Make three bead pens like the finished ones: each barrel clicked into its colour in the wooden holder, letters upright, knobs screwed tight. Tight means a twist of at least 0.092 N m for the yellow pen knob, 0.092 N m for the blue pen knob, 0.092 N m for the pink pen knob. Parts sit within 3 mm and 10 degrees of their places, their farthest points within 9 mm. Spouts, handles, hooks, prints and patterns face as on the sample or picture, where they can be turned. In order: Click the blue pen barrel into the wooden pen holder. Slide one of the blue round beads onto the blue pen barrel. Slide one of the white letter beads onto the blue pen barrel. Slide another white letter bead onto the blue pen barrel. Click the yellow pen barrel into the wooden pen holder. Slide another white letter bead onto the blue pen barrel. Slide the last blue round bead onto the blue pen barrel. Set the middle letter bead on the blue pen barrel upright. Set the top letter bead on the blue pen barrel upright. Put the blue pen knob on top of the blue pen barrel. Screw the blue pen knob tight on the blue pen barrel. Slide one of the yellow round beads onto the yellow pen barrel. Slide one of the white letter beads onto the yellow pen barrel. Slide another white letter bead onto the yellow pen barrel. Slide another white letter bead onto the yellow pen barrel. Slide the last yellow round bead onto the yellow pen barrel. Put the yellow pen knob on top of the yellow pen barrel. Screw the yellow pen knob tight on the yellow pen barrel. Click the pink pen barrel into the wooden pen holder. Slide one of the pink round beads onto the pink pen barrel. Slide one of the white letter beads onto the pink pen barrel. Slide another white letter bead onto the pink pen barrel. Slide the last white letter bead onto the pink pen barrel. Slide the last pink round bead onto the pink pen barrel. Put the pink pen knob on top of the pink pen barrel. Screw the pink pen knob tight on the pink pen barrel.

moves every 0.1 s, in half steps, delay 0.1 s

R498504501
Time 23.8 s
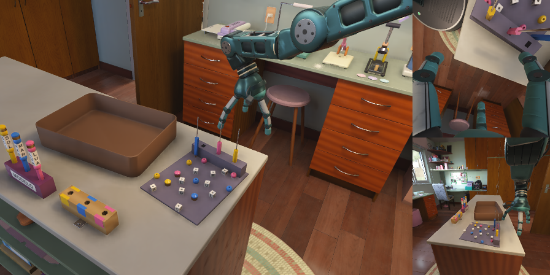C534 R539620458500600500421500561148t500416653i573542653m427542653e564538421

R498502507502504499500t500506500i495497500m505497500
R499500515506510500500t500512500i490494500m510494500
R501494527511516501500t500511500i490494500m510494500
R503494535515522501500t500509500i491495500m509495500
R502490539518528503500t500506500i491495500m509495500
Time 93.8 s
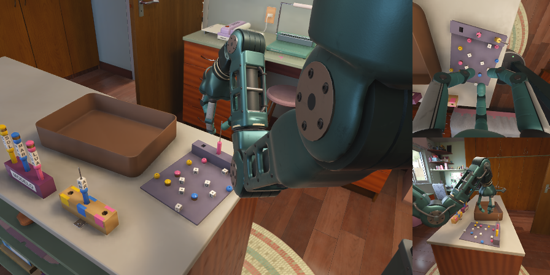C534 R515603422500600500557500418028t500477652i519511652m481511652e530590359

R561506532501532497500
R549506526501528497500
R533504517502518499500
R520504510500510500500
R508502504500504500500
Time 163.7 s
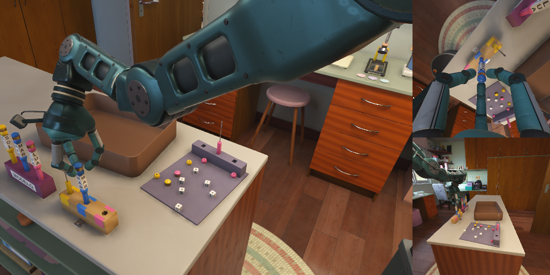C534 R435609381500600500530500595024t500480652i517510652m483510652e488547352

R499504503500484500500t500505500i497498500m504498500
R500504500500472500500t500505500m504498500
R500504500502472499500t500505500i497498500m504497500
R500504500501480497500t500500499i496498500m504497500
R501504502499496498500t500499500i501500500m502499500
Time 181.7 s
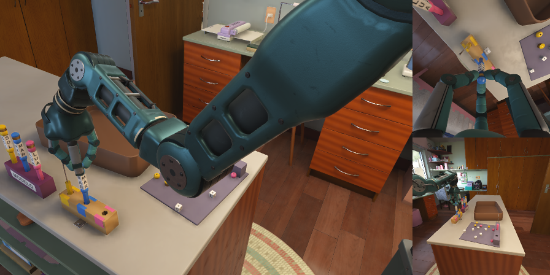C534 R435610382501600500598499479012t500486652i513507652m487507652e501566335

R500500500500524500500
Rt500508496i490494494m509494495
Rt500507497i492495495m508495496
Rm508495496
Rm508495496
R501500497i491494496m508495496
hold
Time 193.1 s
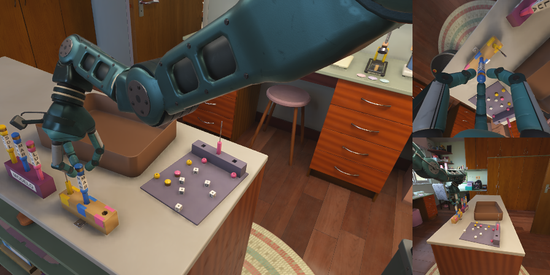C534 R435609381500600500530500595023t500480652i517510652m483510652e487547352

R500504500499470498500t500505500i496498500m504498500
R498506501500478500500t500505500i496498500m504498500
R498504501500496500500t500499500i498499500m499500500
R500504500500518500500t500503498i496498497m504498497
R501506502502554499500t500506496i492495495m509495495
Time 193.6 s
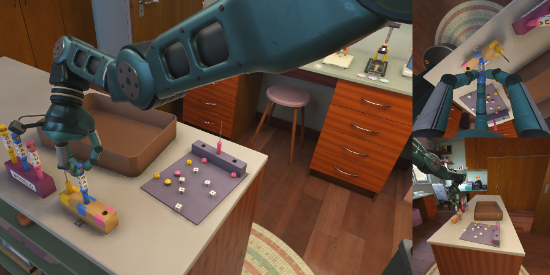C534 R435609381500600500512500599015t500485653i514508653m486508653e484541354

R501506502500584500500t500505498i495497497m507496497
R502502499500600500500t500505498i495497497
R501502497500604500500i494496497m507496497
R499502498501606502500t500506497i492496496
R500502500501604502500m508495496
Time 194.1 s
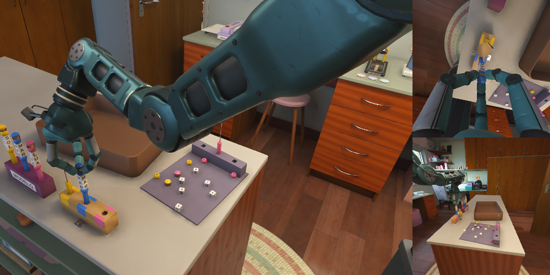C534 R435610381501600500580499560013t500486652i513508652m487508652e496559344

R500502500501604502500
R499502498501604502500
R499502498500602500500i492495496
R499502498500596500500
R497502499501562502500
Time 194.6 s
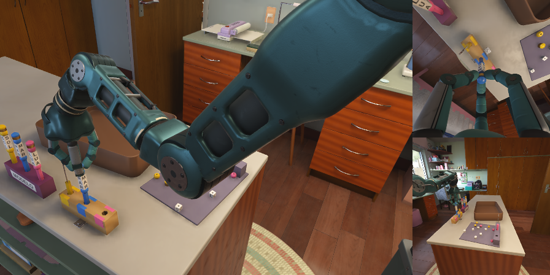C534 R435610381501600500596499471013t500486652i513508652m487507652e501567333

hold
R500502500
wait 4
R502500499
hold
hold
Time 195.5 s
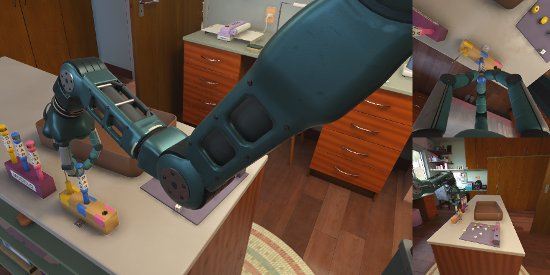C534 R435610381500600500589500454013t500486652i513508652m487507652e501567332

hold
R502500499t500503499i496497498m504498498
R502498499t500501500i499500500m501500500
R500498500500492500500t500499500i501500500m499500500
R500498500500478500500t500499500i501501500m499501500
R502500499499442498500t500498499i502501499m498501499
R502502499499408498500t500497499i502501499m498501499
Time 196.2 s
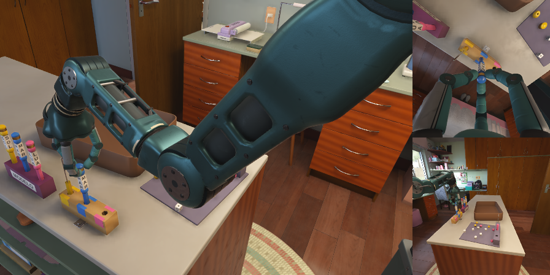C534 R436609381500600500593500465017t500484652i515509652m485508652e501567333

R500502500500390500500i502501500m498501500
R498502501500384500500
R499502503500384500500t500499500
R499502503498392501500t500499501m499501501
R498502501498432501500t500499501i501501501
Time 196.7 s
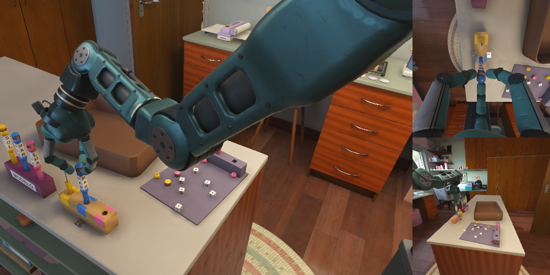C534 R436609381501600500575499567022t500481652i517510652m483510652e495557346

R500500500498474501500
R502502499500496500500t500499500
R500502500
R500504500500494500500t500503500i497498500m503498500
R499502503500458500500t500505500i495497500m505497500
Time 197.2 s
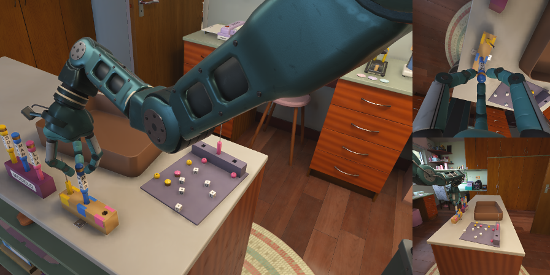C534 R436609381500600500566500575024t500480652i518510653m483510653e493555347

R499502503500424500500
R498504501500432500500t500505500i495497499m505497499
R499506498500464500500t500499500m501499500
R499504498500498500500t500503498i495497497m505497497
R502504499499526498500t500506497i491495495m509495495
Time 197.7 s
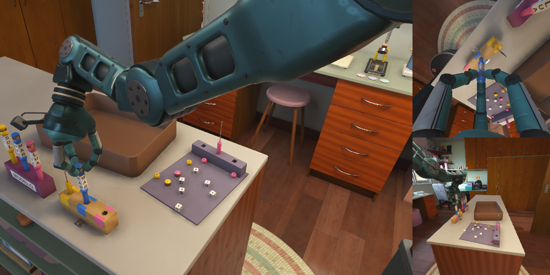C534 R435609381500600500530500595015t500483653i513508653m487508653e488547352

R500504500500564500500
R500504500500596500500t500505498i494496497m506497497
R500502500500612500500i493496497m506496497
R500502500500616500500t500505497i492495496m507496496
R499502498501616502500t500506497m508495496
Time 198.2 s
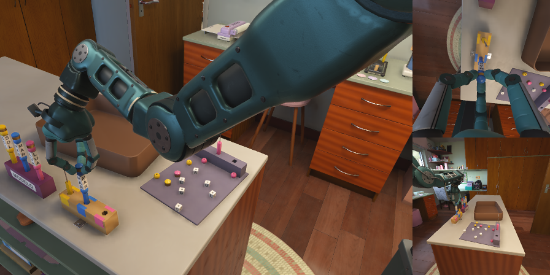C534 R436610381501600500590499544013t500484652i513507653m488507652e497560343

R499502498501616502500i491495495
R499502498501616502500
R499502498503606501500
R497502499503568501500
hold
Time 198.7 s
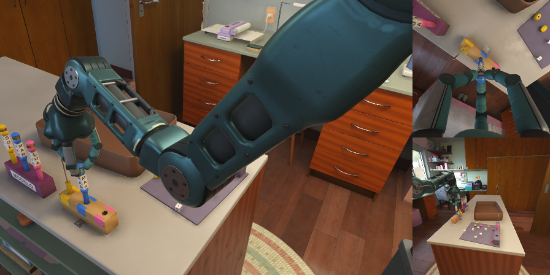C534 R436610381500600501589500455013t500485652i513507652m488507652e501568332

R500502500500504500500
hold
hold
hold
hold
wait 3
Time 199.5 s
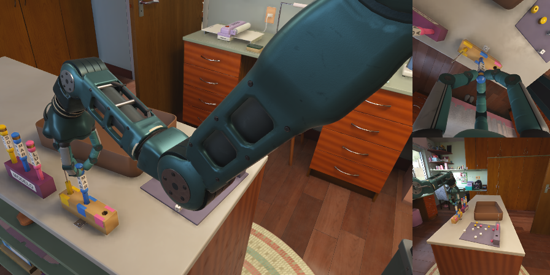C534 R436610381500600500589500454013t500485652i512507652m488507652e501568332

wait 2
Rt500505498i494496497m506496497
Rt500502499i498499499m502499499
Rt500499500i501500500m499500500
Rt500499500m499501500
Rt500498500i501501500m498501500
Rt500498500i502501500m498501500
Rt500496500i503502500m497502500
Rt500498500i504502500m496502500
hold
Rt500499500
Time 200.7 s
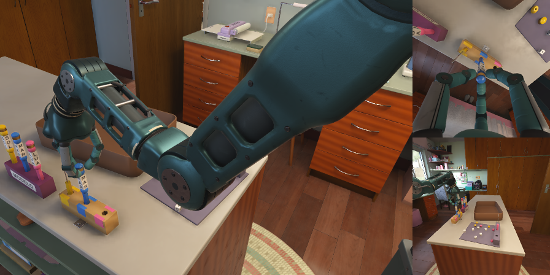C534 R436610381500600501589500454022t500480652i517510653m484509652e501568332

hold
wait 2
R500500500t500501500
hold
R498500501500492500500
R500500500500478500500
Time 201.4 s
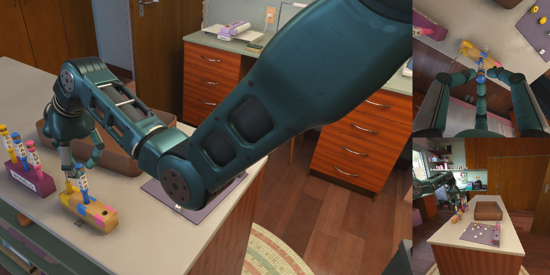C534 R436609381500600501589500454025t500480652i518511653m482511652e501568332

R500502500499442498500
R500502500499408498500
R501502502500390500500
R501502502498386501500
R499502503498384501500
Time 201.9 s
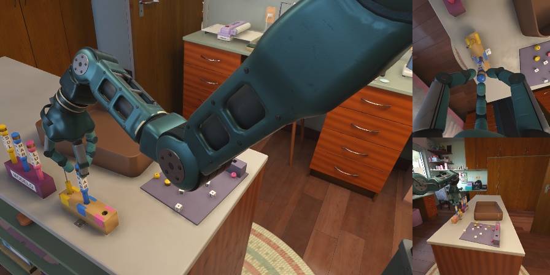C534 R436610381501600501598499522025t500480652i518511653m482511652e500564338

R499500503500392500500
R498502501500432500500
R497502499498474501500
hold
R500500500500500500500
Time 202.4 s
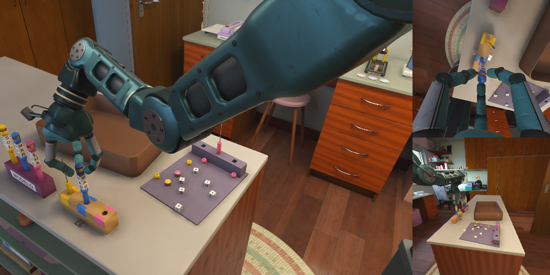C534 R435609381500600500566500575025t500480652i518511653m482511652e493555347

R501502502502494499500t500502500i497498500m502499500
R501502502502458499500t500504500i495497500m504498500
R500504500500424500500t500504500m504498500
R498504501498432501500t500504501i495497500m504497500
R498506501500464500500t500504500i499499499m504497500
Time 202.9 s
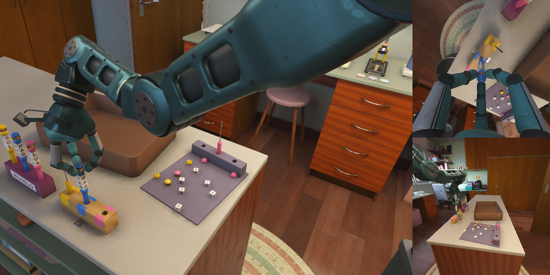C534 R436609381500600500533500594016t500484653i514508653m486508653e488548351

R500504500500498500500t500499500m504497500
R501504497499526498500t500502499i496498499m502499499
R500504500500564500500t500506497i491495496m506497496
R498504501500596500500
R500502500500612500500t500507497i492495496m507496496
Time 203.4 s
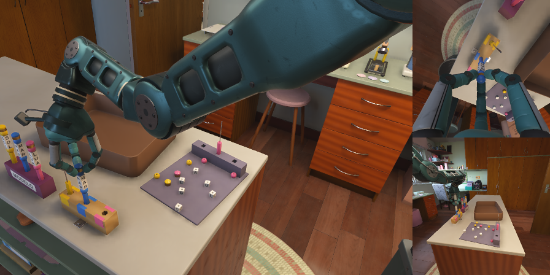C534 R435610381500600500557499582013t500485652i513507653m487507652e490551350

R502502499501616502500t500507497i491495496
R501502497501616502500t500508497i491494495m508495496
R499502498500614500500
R499502498500614500500
R499502498501608502500
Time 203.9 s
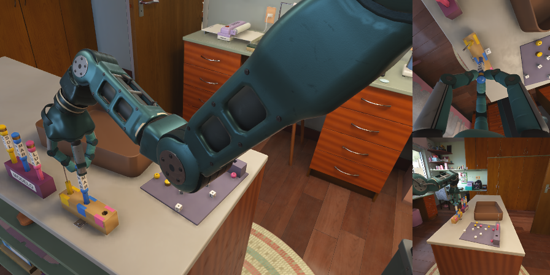C534 R436610381501600500598499483013t500485653i513507653m488507652e501566335

R497502499501570502500t500507497i492495496m507496496
Rt500506497i492495496m506496497
R500502500t500505498i493495497m505497498
Rt500506497i492495496m506496497
Rt500507497i491494495m508495496
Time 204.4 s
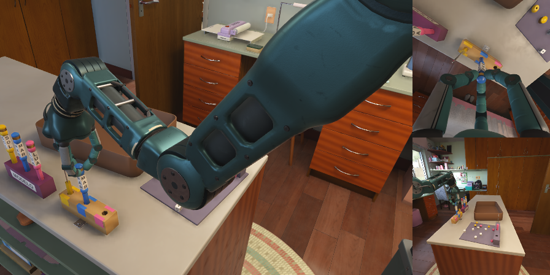C534 R435610381500600500589500454013t500485653i513507653m487507652e501567332

Ri490493495
hold
Ri490494495
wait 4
Rt500506497i493495496m506497497
Rt500502499i498498499m502499499
Rt500499500i501500500m499500500
Rt500499500i501501500m499501500
R500502500t500498500i501501500m498501500
Rt500498500i502501500m498501500
Rt500495500i505503500m496502500
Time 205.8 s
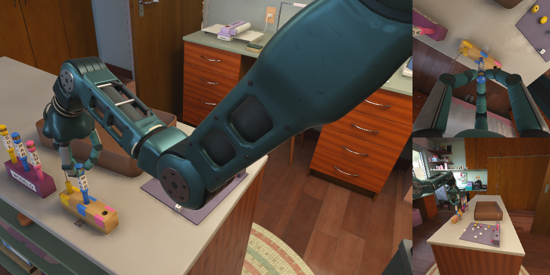C534 R435610381500600500589500454017t500483653i515508653m486508652e501567332

hold
Ri503501500
Ri501500499m498501500
hold
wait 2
R500500500t500501500
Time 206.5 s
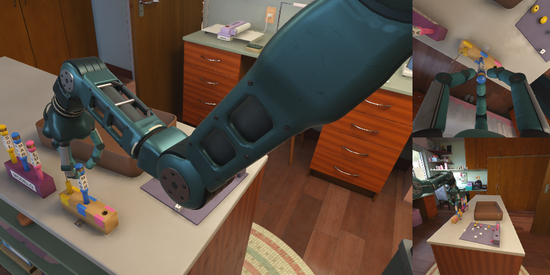C534 R435610381500600500589500454027t500478653i519511652m481511652e501567332

R500498500i499500500m501500500
R500500500500492500500
R500502500500478500500
R500502500500442500500
R500502500500408500500
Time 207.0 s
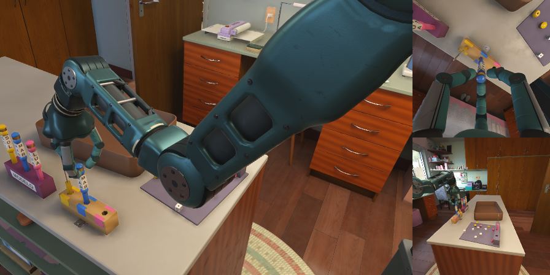C534 R436609381500600500596500472025t500479653i518510652m482510652e501567334

R501502502500390500500
R501502502500386500500
R499502503500384500500
R499502503500392500500
R498500501498430501500
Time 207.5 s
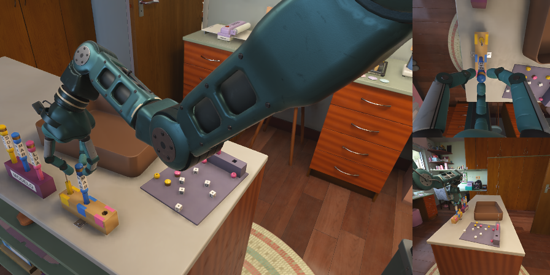C534 R436609381500600501575499566025t500479653i518510652m482510652e495557345

hold
R500502500500496500500
hold
hold
hold
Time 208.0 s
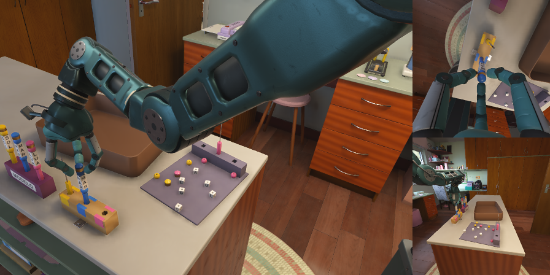C534 R436609381500600500566500575025t500479653i518510652m482510652e493555347

hold
hold
R499504503
hold
hold
hold
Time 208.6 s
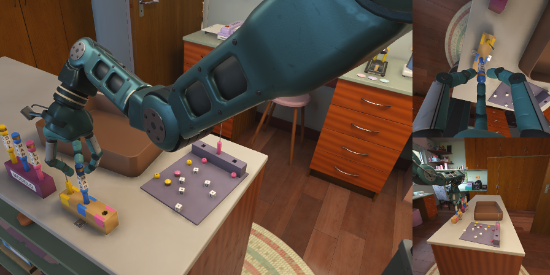C534 R435609381500600500566500575025t500479653i518510652m482510652e493555347

R500502500500458500500t500506500i496498500m504498500
R500504500500420500500
R498502501500430500500t500506500i496498500m504497500
R499504498499464498500t500501499i496498500m504497500
R500504500500498500500i496498500m505497500
